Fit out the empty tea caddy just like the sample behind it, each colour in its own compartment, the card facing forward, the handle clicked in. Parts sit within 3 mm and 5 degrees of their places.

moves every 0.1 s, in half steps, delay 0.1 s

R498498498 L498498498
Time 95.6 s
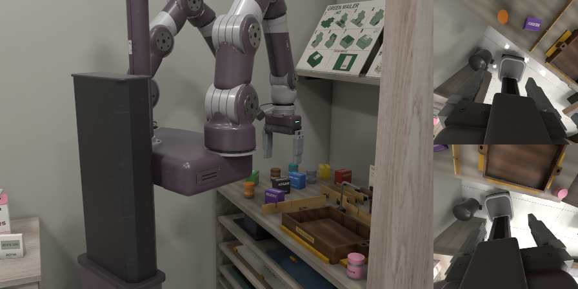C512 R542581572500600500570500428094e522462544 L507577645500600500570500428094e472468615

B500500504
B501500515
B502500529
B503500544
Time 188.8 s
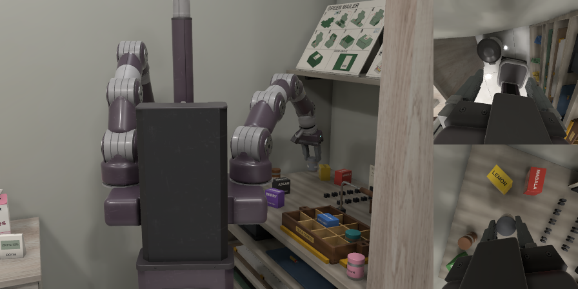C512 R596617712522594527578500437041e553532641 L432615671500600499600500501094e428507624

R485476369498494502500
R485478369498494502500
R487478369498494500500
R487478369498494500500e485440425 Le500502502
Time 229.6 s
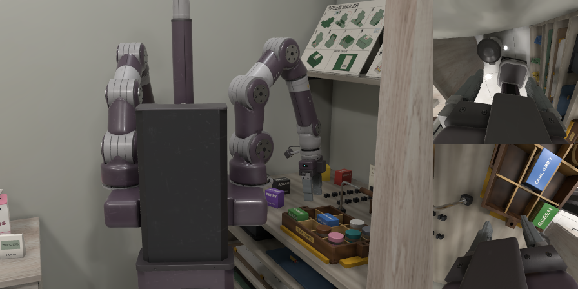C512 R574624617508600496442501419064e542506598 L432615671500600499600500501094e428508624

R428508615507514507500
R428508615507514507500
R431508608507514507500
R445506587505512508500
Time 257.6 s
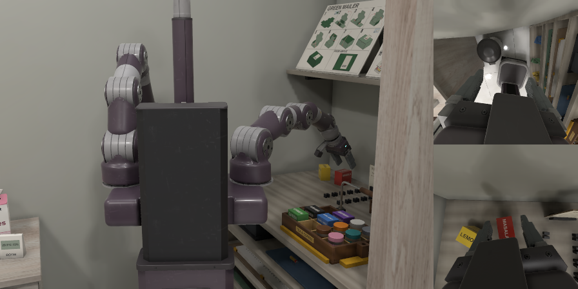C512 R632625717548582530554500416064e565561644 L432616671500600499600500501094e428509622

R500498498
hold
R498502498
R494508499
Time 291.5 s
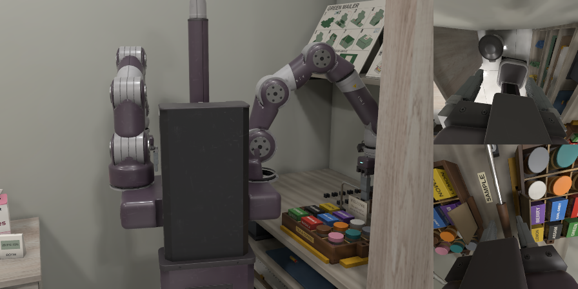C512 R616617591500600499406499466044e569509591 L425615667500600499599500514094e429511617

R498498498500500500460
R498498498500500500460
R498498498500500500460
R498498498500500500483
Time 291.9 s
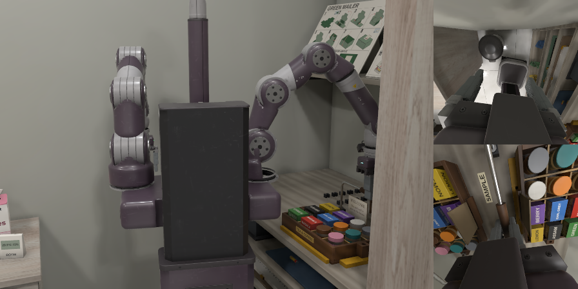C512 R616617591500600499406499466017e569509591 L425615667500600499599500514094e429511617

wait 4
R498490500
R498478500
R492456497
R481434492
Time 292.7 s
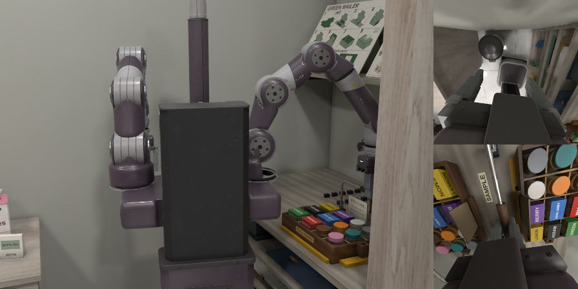C512 R616615591500600499406499466017e566507590 L425615667500600499599500514094e429511617

R458422484502500500500
R434424476
R417440469
R407464466
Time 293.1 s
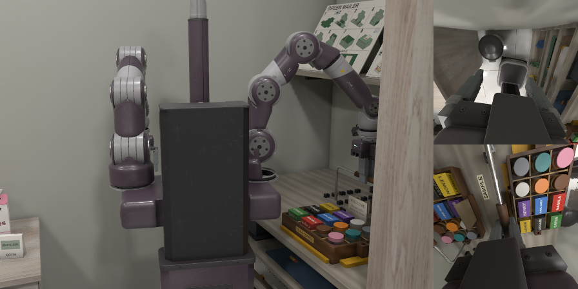C512 R608601588501600500406501466017e554500589 L425615667500600499599500514094e429511617

R403498464500500502500e431474494 Le500502500
R407526466
R427532472
R448526480
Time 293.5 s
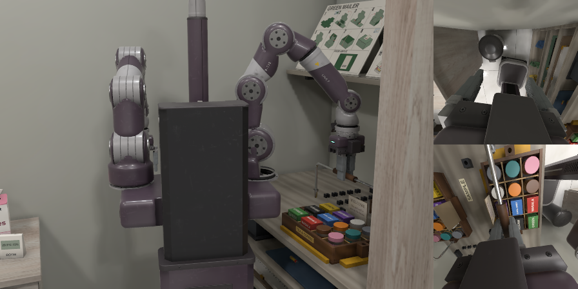C512 R590600581501600500406501465017e539495588 L425615667500600499599500514094e429511617

R473512490500500500500
hold
R498500498
hold
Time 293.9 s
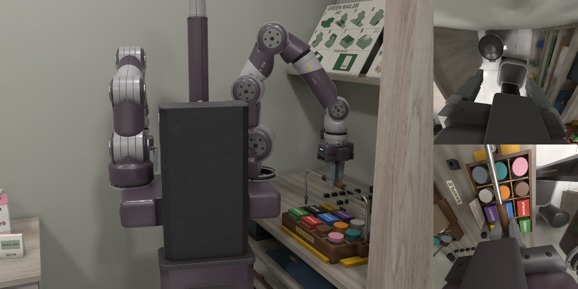C512 R583603579501600500406501465017e536495588 L425616667500600499599500514094e429511617

hold
R498502498500502500500
R496506496498502500500
R496510496
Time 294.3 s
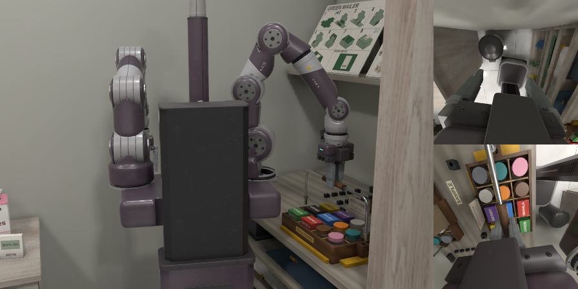C512 R583604579501600500406501466017e536495587 L425615667500600499599500514094e429511617

R498512498e514500497
R500512498e516500497
R500510498e514500497
Re506502497
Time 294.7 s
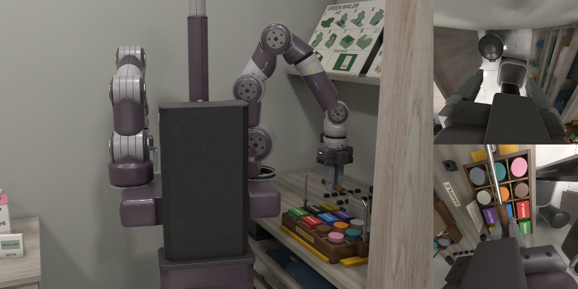C512 R582606578500600499406500466017e539495587 L425615667500600499599500514094e429511617

R498500500
hold
hold
R500510498e500512500 Le501510492
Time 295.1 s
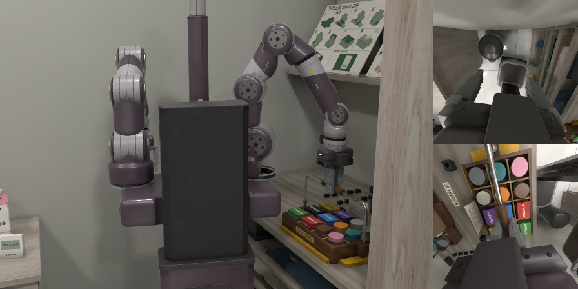C512 R582607578500600499406500466017e539496587 L425616667500600499599500514094e429511617

R498520500e508516497
R498522500e514512497
R500514500e520502496
R498512498e518502496
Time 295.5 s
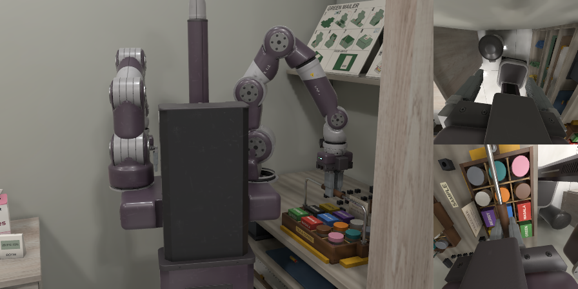C512 R582611578500600499406500466017e541498587 L425615667500600499599500514094e429512616

R498516498e518506496
R498522500e518510496
R498526498e522510496
Re522510494
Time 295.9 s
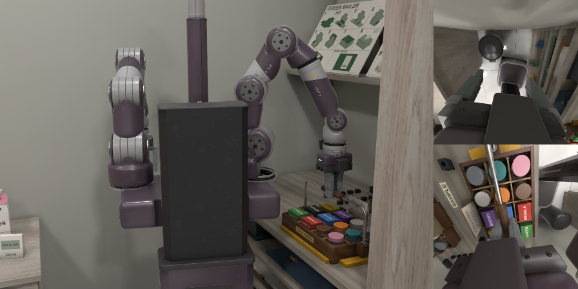C512 R582611578501600499406501466017e542498586 L425616667500600499599500514094e429512616

hold
hold
hold
hold
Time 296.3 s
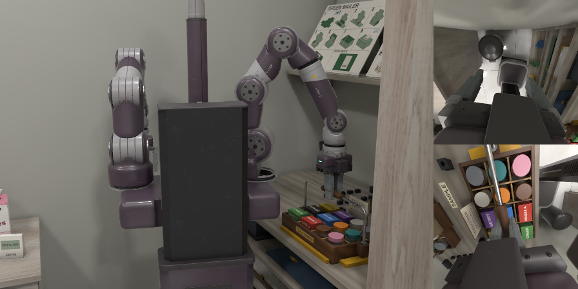C512 R582612578501600499406501466017e543498586 L425616667500600499599500514094e429512616

R498512498
R498508498
R498502498
R498500498
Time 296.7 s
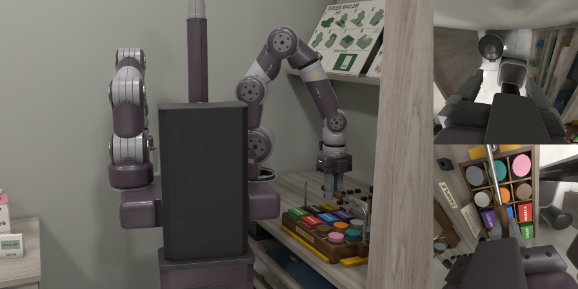C512 R582612578501600499406501466017e543498586 L425616667500600499599500514094e429512616

R498496498
hold
R498494498
hold
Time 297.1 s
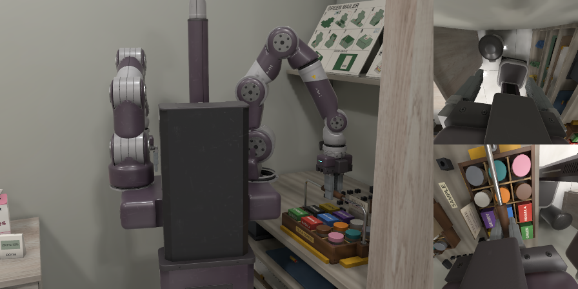C512 R582612578501600499406501466017e542498586 L425615667500600499599500514094e429512616

hold
R498496498
R498498498500500500510
R498500498500500500507
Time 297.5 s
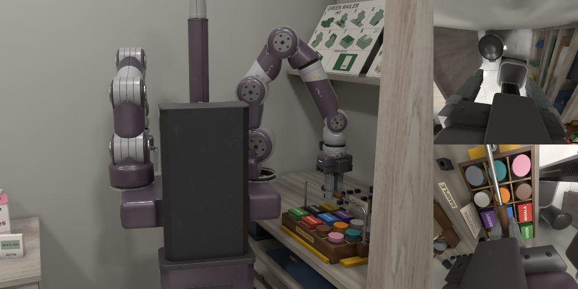C512 R582612578501600499406500466017e543498586 L425615667500600499599500514094e429512616

hold
R500500500
hold
hold
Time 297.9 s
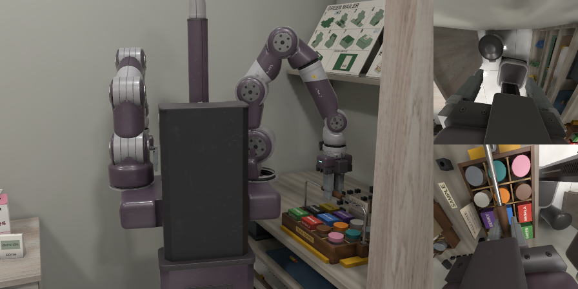C512 R582612578501600499406500466024e543498586 L425615667500600499599500514094e429512616

hold
hold
hold
hold
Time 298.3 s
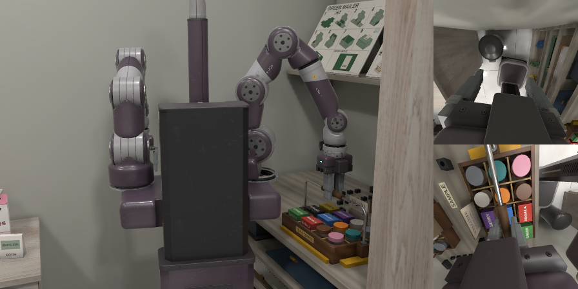C512 R582612578501600499406500466024e543498586 L425615667500600499599500514094e429512616

hold
R500500500
hold
hold
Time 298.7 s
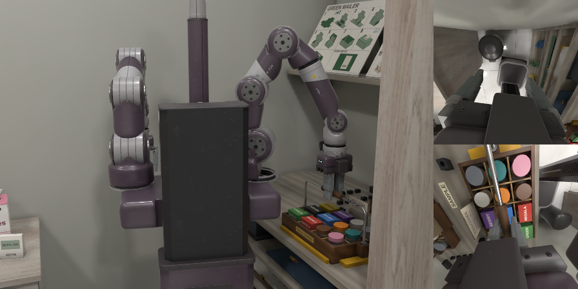C512 R582612578501600499406500466024e543498586 L425615667500600499599500514094e429512616

hold
R498482500
R498460500
R496432500
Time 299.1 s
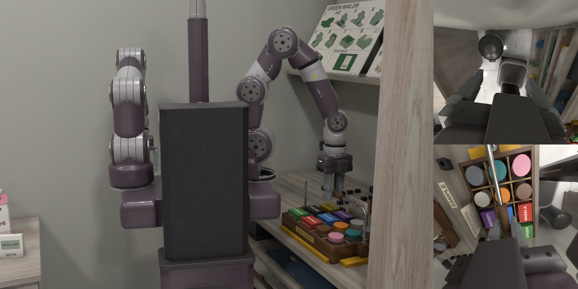C512 R583611578501600499406500466024e542497586 L425615667500600499599500514094e429512616

R491414507
R472416525
R453430540500500502540
R451452542500500502540
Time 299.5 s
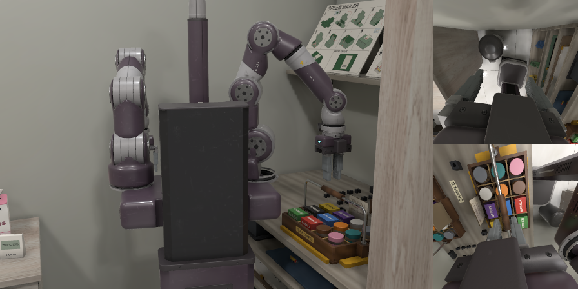C512 R580596581501600499406501466024e526494589 L425615667500600499599500514094e429512616

R461472534502500502540
R477488518502500502534
hold
hold
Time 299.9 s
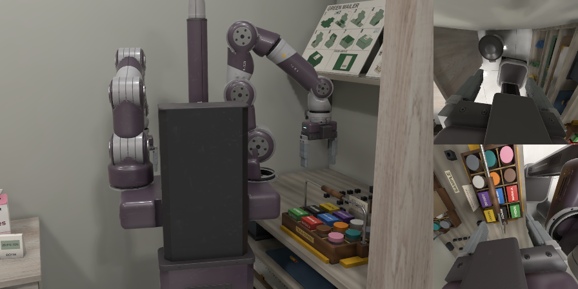C512 R572588588501600499406501466094e514493590 L425616667500600499599500514094e429512616

R500500500
hold
hold
hold
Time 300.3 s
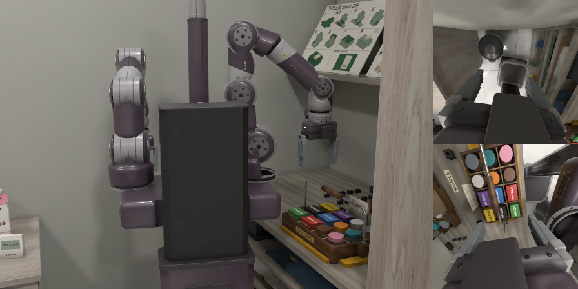C512 R572589588501600499406500466094e514493590 L425616667500600499599500514094e429512616

hold
hold
hold
hold
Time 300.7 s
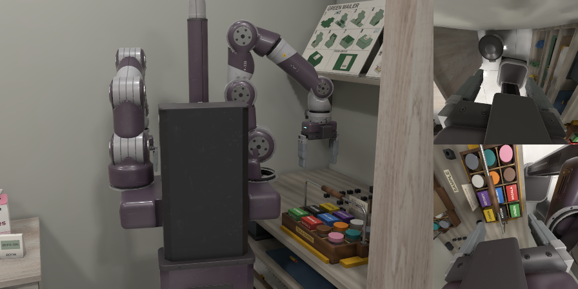C512 R572589588501600500406500466094e514493590 L425616667500600499599500514094e429512616

hold
hold
hold
hold
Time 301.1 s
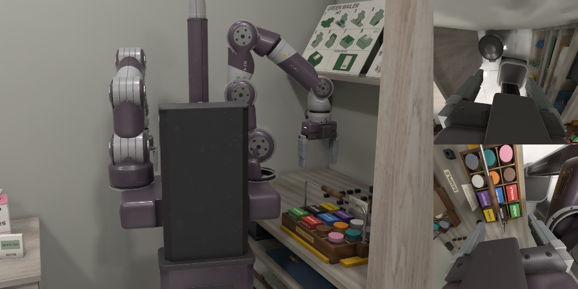C512 R572589588501600500406500466094e514493590 L425616667500600499599500514094e429512616

done
